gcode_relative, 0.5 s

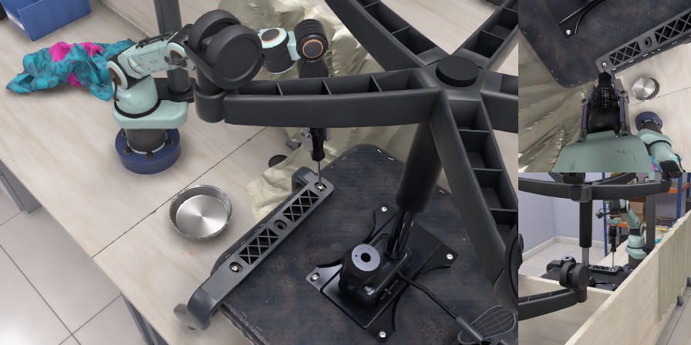R 296 396 1134, 10 13 -99, 57 -82 -5, 29. Camera 910 288 1828, -61 1 -79, 1 100 0

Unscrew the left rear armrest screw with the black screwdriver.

G91 G1 X0.1 Y0.2 Z6.8 A1.8 B3.9 C-24.3 S19.8
